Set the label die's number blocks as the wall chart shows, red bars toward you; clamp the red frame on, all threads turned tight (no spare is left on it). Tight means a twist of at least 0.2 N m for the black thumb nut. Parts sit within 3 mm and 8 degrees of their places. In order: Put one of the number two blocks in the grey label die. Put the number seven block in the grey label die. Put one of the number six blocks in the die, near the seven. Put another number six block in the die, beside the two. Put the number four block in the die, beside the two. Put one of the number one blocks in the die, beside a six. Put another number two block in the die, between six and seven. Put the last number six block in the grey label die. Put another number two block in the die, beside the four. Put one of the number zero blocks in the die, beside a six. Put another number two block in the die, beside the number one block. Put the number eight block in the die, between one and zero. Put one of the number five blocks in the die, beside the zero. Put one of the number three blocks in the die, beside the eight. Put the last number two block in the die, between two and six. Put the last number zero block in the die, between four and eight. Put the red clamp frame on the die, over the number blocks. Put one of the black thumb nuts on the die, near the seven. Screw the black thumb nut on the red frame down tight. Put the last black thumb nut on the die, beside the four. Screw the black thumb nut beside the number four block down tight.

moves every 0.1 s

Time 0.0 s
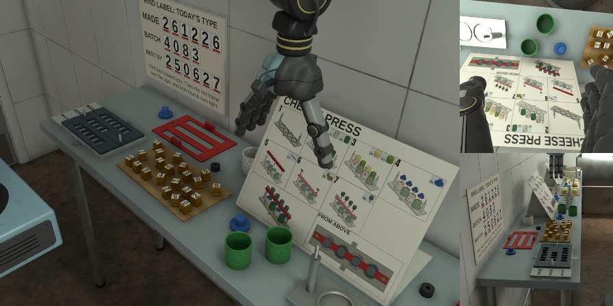C534 R529615434500600500429500570152t500408676i530590678m500590678r470590678e437485396

hold
Ri500503499r500503499
Ri500513494r500513494
Ri500520490r500520490
Ri500528482r500528482
Ri500522485r500522485
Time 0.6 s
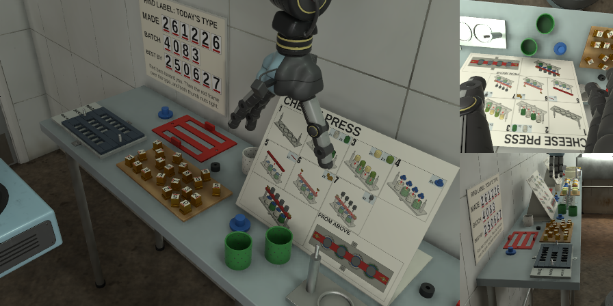C534 R529615434500600500429500571152t500408676i530609669m500590678r470609669e437485396

Ri500515489r500515489
Ri500507494r500507494
hold
hold
R495501505t500504500m500497500
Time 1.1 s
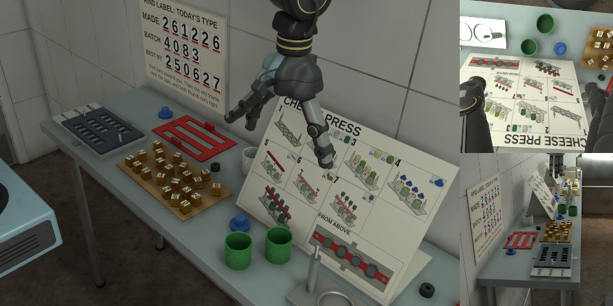C534 R529615434500600500429500571152t500407676i530620661m500590678r470620661e437485396

R486503513t500507500m500493500
R477505522t500510500m500490500
R470506528500501501500t500511500m500490500
R467506531501501501500t500510499m500490499
R466507532t500508499m500490499
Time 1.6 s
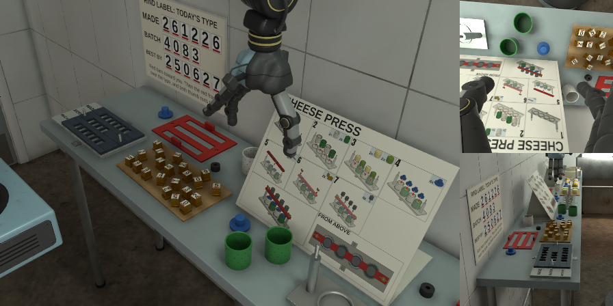C534 R517617445500600501430499571132t500421676i530620661m500576679r470620661e432483400

R466507531t500506499m500489499
R466507531501501501500t500506500m500489500
R467507532t500507500m500489500
R467508531t500508500m500489500
R466507531501500501500t500508500m500489500
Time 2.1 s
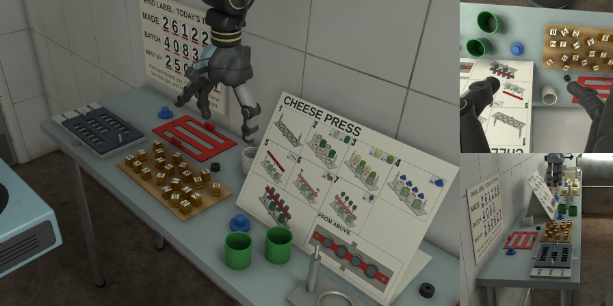C534 R498622463499600501431499572104t500431676i530620661m500558678r470620661e427482405

R466507532t500509500m500489500
R466507532501500502500t500509500m500488500
R467507532t500509500m500488500
R468507531501501501500t500509500m500488500
R467507531t500509500m500488500
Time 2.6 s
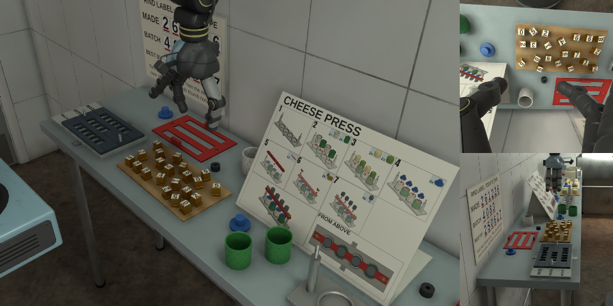C534 R481626480498600503432497573075t500443676i530620661m500541678r470620661e425482410

R466508531t500509500m500488500
R468508530501500501500t500509500m500488500
R473506526t500510500m500488500
R479504519501501501500t500512500m500490500
R487503512t500512500m500496500
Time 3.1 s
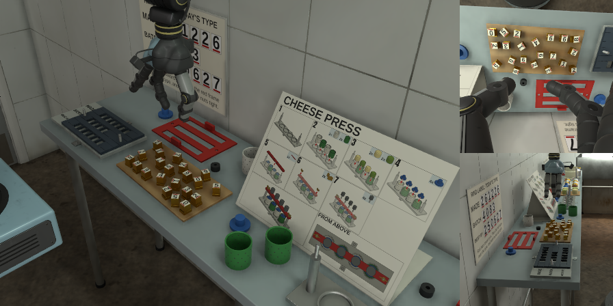C534 R467629493497600503432496574045t500457676i530620661m500525678r470620661e424483417

Rt500512500m500496500
Rt500512500m500498500
Rt500512500
Rt500502500m500498500
Rt500507498i500503498m500487496r500503498
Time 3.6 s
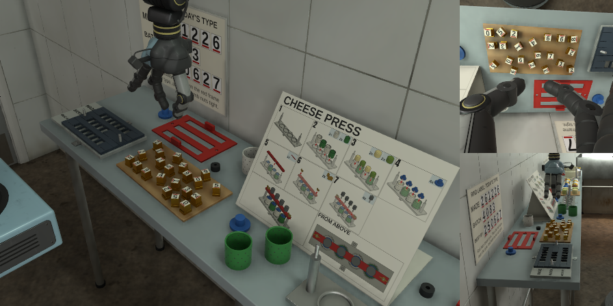C534 R466629494497600504432495573028t500470676i530620661m500521678r470620661e424483417

Rt500502500i500505496m500500501r500505496
R501506501500499500500t500505500m500502501
R503518502500497500500t500504501
R506535504500492500500t500503500
R508551505500483500500
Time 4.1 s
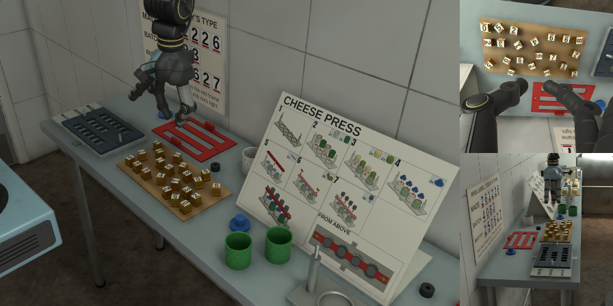C534 R468639495496600503426495568023t500475676i530623658m500521678r470623658e431486420

R509559506501477500500m500501500
R509560506501473500500i500502498r500502498
R508551505501476500500
R505538504500484500500
R503524502500492499500
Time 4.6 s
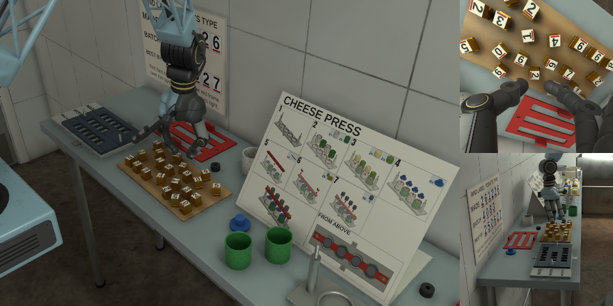C534 R472665498494600501407494536023t500475676i530623659m500522678r470623659e453501432

hold
hold
R500499499
hold
R500503500
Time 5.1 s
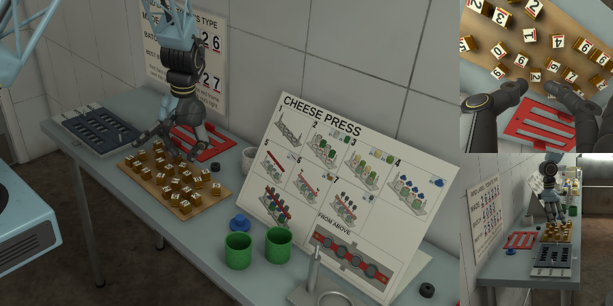C534 R472667498495600502406495535023t500475676i530623659m500522678r470623659e454502434

R500507499
R500511499500499500500
R500515500
R500516500
R500513500
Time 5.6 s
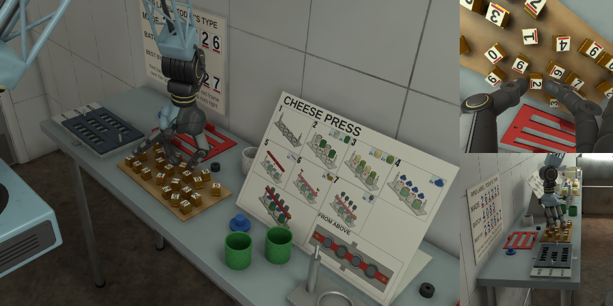C534 R472673498495600501406495534023t500475676i530623659m500522678r470623659e457505437

R500508500
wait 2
R500500500
hold
Rt500503500i500502498m500497500r500502498
Rt500505500m500495500
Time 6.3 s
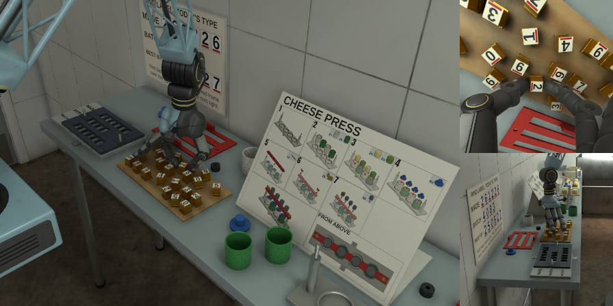C534 R472675498495600502406495534023t500476676i530623659m500522678r470623659e458507439

Rm500495500
Rt500505500m500495500
Rt500503499m500494498
Rt500512495i500499500m500479491r500499500
Rt500521490i500496503m500467482r500496503
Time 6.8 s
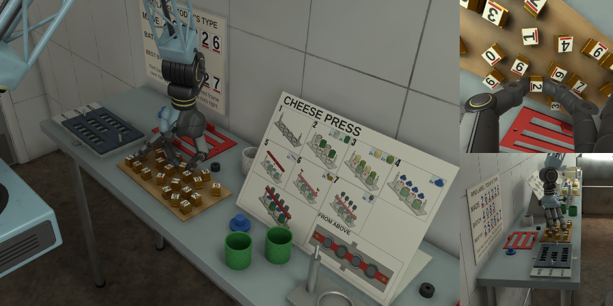C534 R472675498495600502406495534013t500480676i530620661m500517678r470620661e458507439

Rt500521490i500493506m500467483r500493506
R499494500t500521491i500494505r500494505
R499482501500501500500t500521491i500495503m500467483r500495503
R495472506500504500500i500495503r500495503
R487468515501510500500
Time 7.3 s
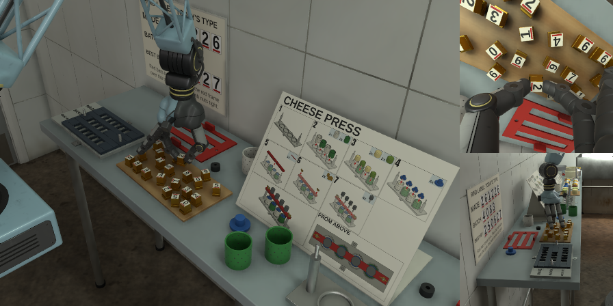C534 R470667499495600502408495538012t500481675i530605672m500517678r470605672e454503436

R476469527500518500500
R466471538500526500500
R461475542500530500500
R461481542500531500500
R463486539500530501500
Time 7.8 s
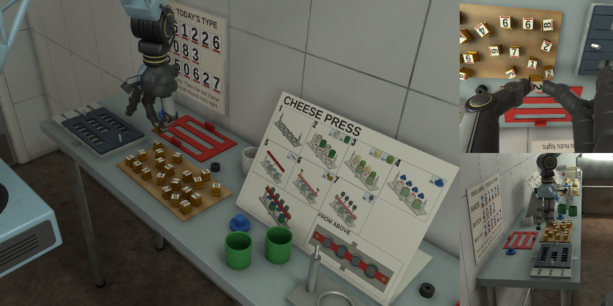C534 R452654519497600504437495577012t500481675i530603674m500516678r470603674e437496443

R465490537500530501500
R466492536500529500500
R465494536500529500500
R464497536500529500500
R465498535500529500500
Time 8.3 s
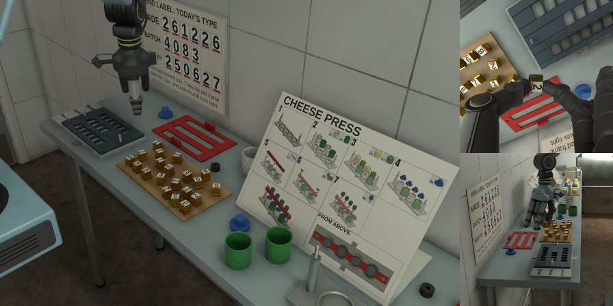C534 R434651538499600505485495599012t500481675i530603674m500516678r470603674e421497456

R464499536500529500500
R464500538500530500500
R463502539501530500500
R461505540501531499500
R460508541500533499500
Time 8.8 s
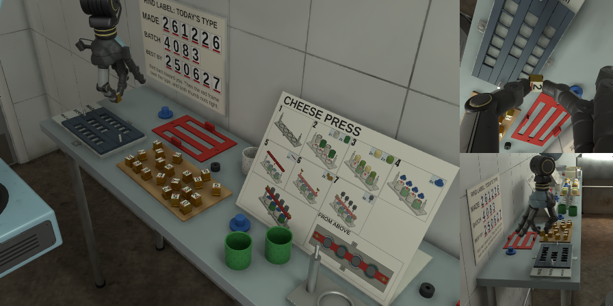C534 R415652559502600505540495592012t500481675i530603674m500516678r470603674e405502471

R462515540500532500500
R467522536501530500500
R477525525501523500500
R487524514501513500500
R496516505501505500500
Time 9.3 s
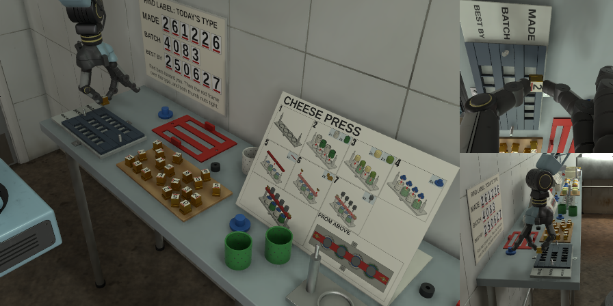C534 R402662572503600503572496569012t500481675i530603674m500516678r470603674e391514486

hold
R500500499501500500500
hold
hold
hold
R498498495
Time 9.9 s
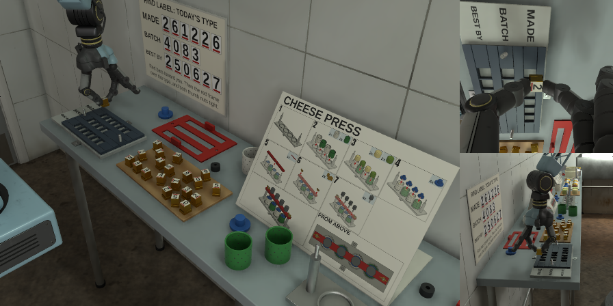C534 R402664573503600504573495568012t500481675i530603674m500516678r470603674e390515486

R496498492500499500500
R496498493
hold
hold
hold
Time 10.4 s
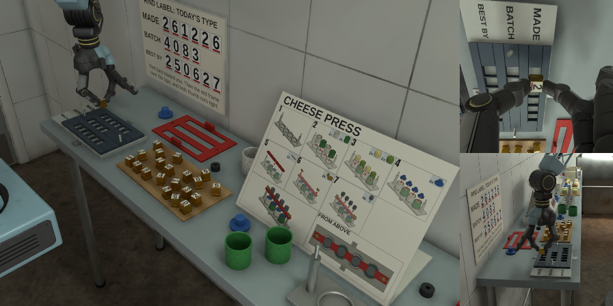C534 R401664570503600504572495569012t500481675i530603674m500516678r470603674e390513485

R500507500
R501514500
R501518500
R500517500
R500514499
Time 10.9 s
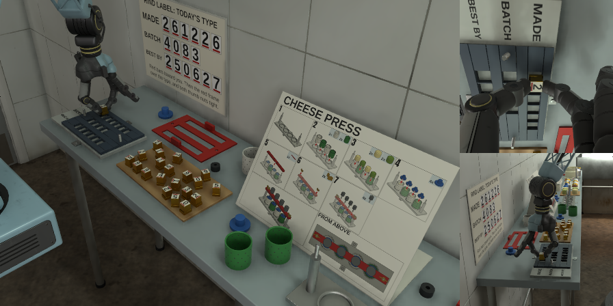C534 R401671570503600504572495569012t500481675i530603674m500516678r470603674e390517488

R500510500
R500505499
R500502500
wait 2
Rt500516494i500504497m500475489r500504497
Rt500505498i500502499m500491497r500502499
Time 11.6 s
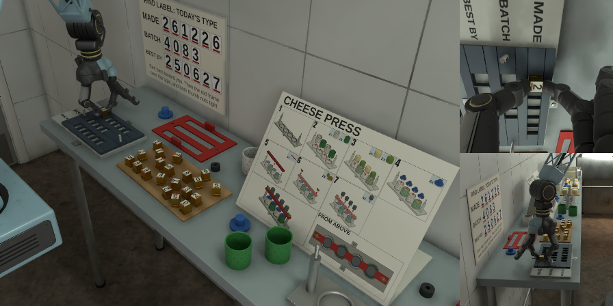C534 R401673570503600504572495569012t500481675i530602674m500517678r470602674e390519490

Rt500499500i500501500m500500501r500501500
Rm500501500
hold
Rt500499500m500500499r500499500
Rt500497500i500504498m500502499r500504498
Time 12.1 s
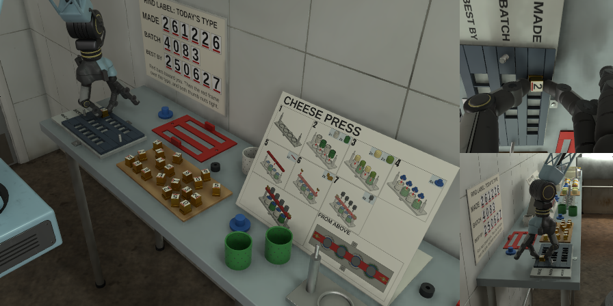C534 R401673570503600504572495569017t500479675i530603674m500519679r470603674e390519490

Rm500503499r500503498
Ri500503498r500505497
Ri500504497m500501500r500505497
R500498499i500508495r500512492
R501488498i500515489r500512491
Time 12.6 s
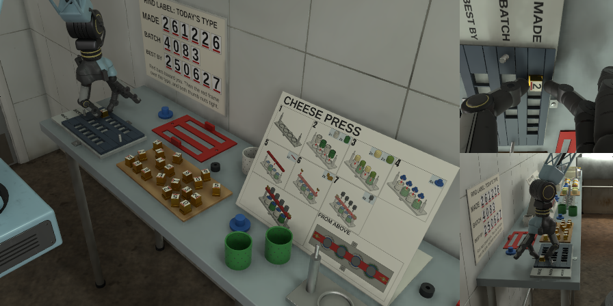C534 R401673570503600504572495569022t500476675i530605672m500522678r470610669e390518489

R504478496i500513491r500507494
R513471487i500508494m500501500r500505496
R522471476500499500500i500510492r500505496
R531473465i500507494r500505496
R537476457i500507494r500505496
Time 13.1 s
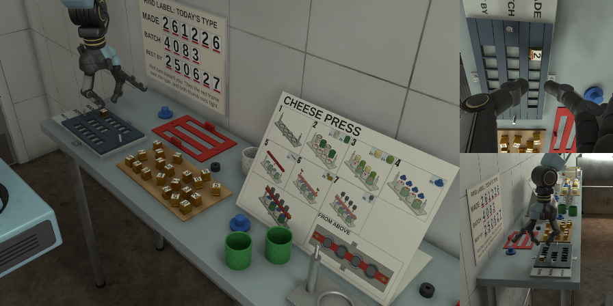C534 R409660561504600505572494569023t500476675i530621660m500522678r470617664e394507478

R539482452499500500500r500505496
R539488449r500505496
R539494448r500505495
R540498448499499500500r500504496
R540501448499498500500r500504496
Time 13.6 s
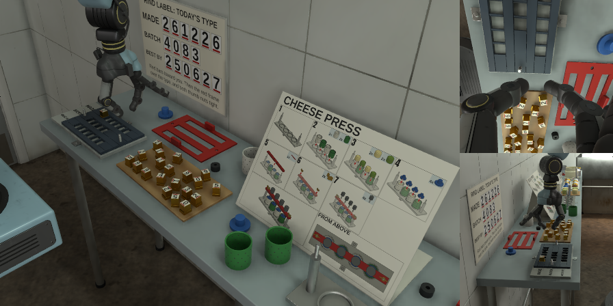C534 R427654538504600505571494570023t500476675i530625657m500522678r470621660e404496462

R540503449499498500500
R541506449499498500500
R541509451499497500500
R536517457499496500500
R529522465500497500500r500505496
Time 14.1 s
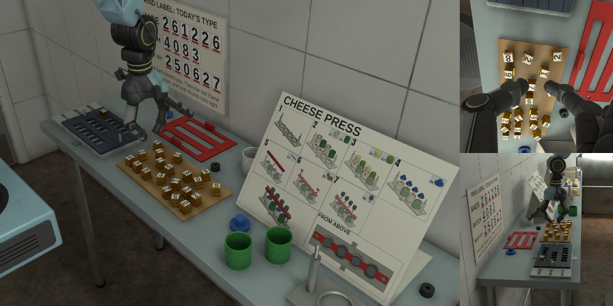C534 R450659509503600504567495574023t500476675i530625657m500522678r470621660e417492451

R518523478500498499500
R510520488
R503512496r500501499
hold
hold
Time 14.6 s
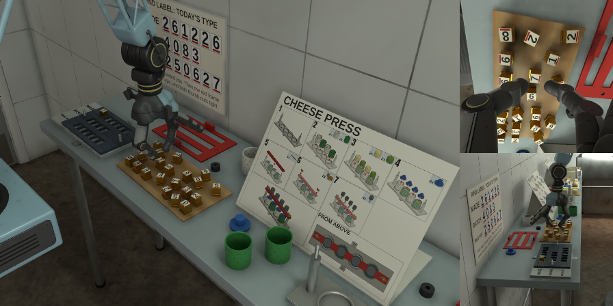C534 R455667503504600504566494575023t500476675i530625657m500522678r470625656e423496454

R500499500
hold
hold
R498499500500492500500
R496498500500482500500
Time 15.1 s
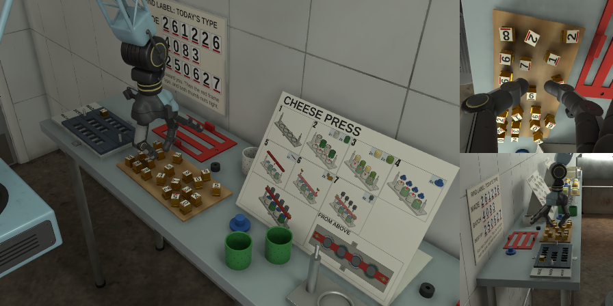C534 R455667503504600504563494578023t500476675i530625657m500522678r470625656e423496453

R493497499500473500500
R491497499500466501500
R492498500500462501500
R494499500500460500500
R495499500500459500500
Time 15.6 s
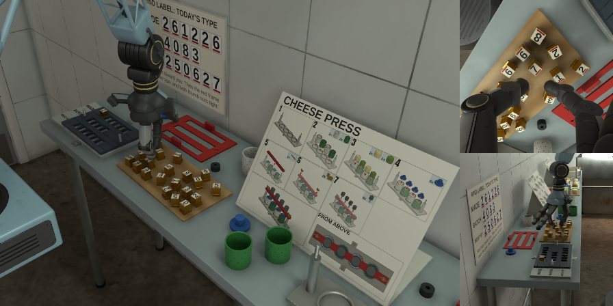C534 R451665503501600506506494600023t500476675i530625657m500522678r470625656e430495447

R495498500500459501500
R496498500500459501500
R496499500500460500500
R496499501500462500500
R497500501500467501500
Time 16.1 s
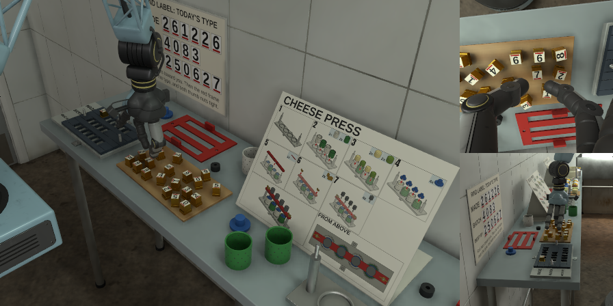C534 R449665503497600504438495578023t500476675i530625657m500522678r470625656e439496441

R498504501500476501500
R498508500500484500500
R499506500500492500500
R500502500
hold
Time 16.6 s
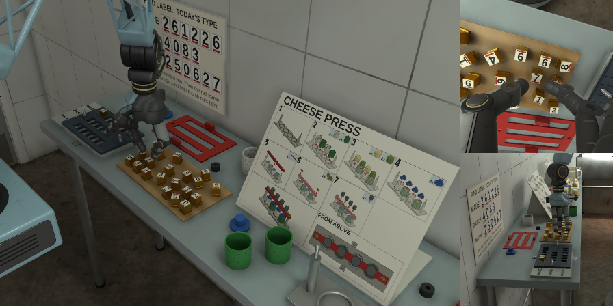C534 R448667503496600503419495559023t500476675i530625657m500522678r470625656e444499441

hold
R499505500
R499510500500501500500
R499514501
R500515501
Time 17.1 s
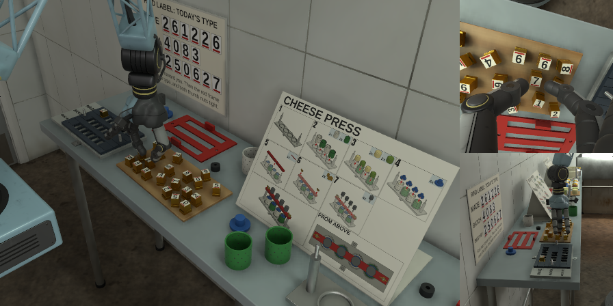C534 R448670503496600503420495560023t500476675i530625657m500522678r470625656e445501444

R500513500
R500510499
R500505499
hold
hold
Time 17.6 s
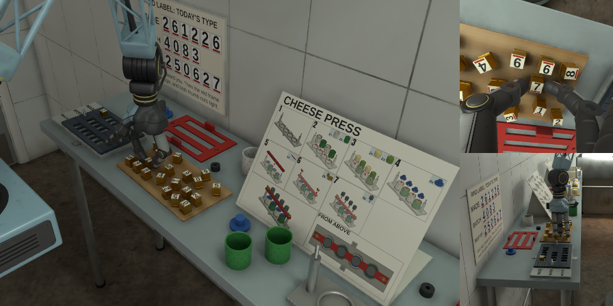C534 R448675503496600503420495560022t500476675i530625657m500522677r470625656e446503447

Rm500501501
Rt500503501m500498501
Rt500504501m500496501
Rt500504500m500495500
Rt500506500m500494500
Rt500506498i500499501m500492497r500498501
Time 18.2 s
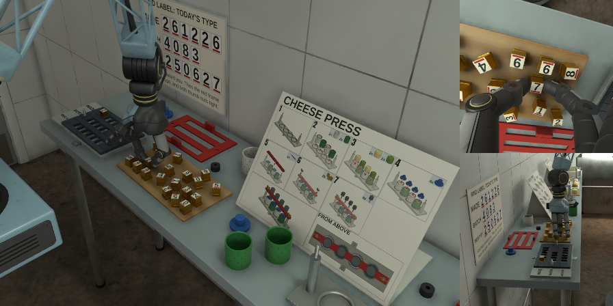C534 R448675503496600503420495560017t500479676i530625657m500519679r470625656e446503447

Rt500515494i500496503m500478490r500495504
Rt500522489i500492507m500466481r500493506
Rt500520491i500492507m500470485r500492506
R499494501500501500500i500492506r500492506
R499482501500504500500t500520491i500492506m500469485r500492506
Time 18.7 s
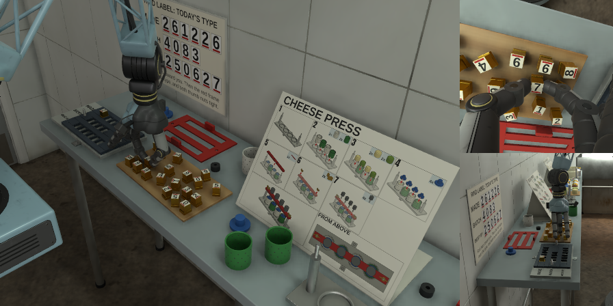C534 R448674503496600503420495560013t500481675i530616664m500517678r470616664e446503447

R497475502500512500500i500492505r500492505
R493477504500523500500i500492505r500492505
R490484507500532500500i500492505r500492505
R489489508500537500500i500492505r500492505
R489491507500538500500i500493504r500492505
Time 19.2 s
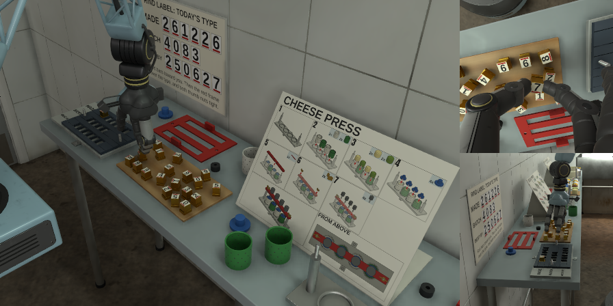C534 R444664506498600505453495588013t500481675i530604672m500517678r470604671e434495445

R488492508500538500500i500496502r500491504
R487493508500538500500
R487494509499538500500i500498501r500495502
R486495509499538500500
R485495511500538500500
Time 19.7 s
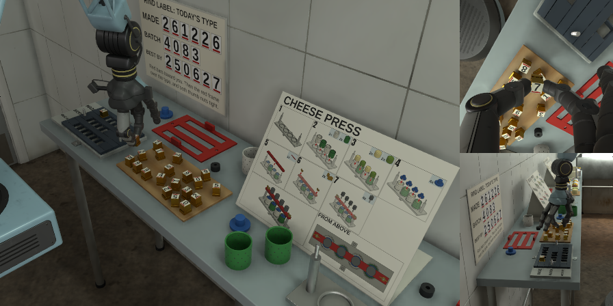C534 R438661511501600505521495598013t500481675i530599675m500517678r470595676e419493450

R483495512500538499500
R481495513500537499500
R476496516500535499500
R472497519500532500500
R469498521500530500500
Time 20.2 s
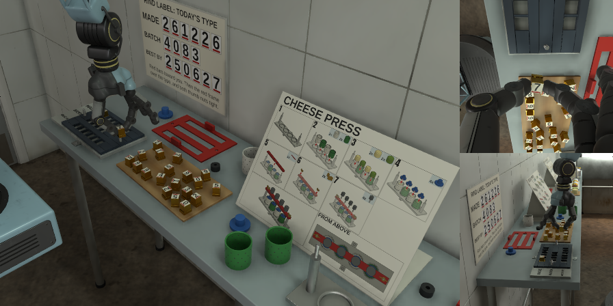C534 R426659518504600503576495564013t500481675i530598675m500517678r470594676e403492456

R469500522500531500500
R469503521500534499500
R473505517500536499500
R479506513500537500500
R484506509500538500500
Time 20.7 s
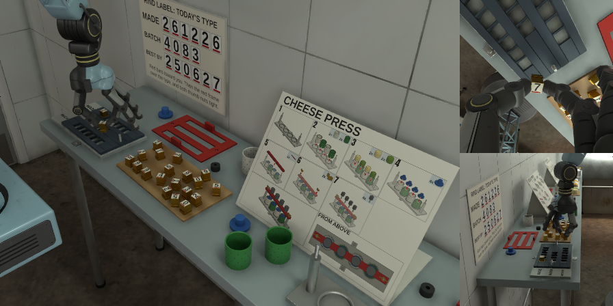C534 R411661529505600500600495500013t500481675i530598675m500517678r470594676e386497465

R487507507500539500500
R489507506501536500500
R492507505501532500500
R494509503500525500500
R495511502500517500500
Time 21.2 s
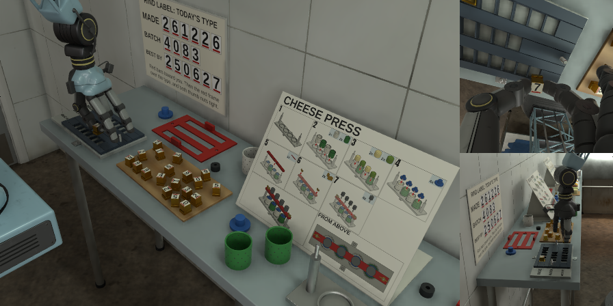C534 R406664531504600498586495449013t500481675i530598675m500517678r470594676e375501471

R498510501500509499500
hold
hold
hold
R501501500500500500500
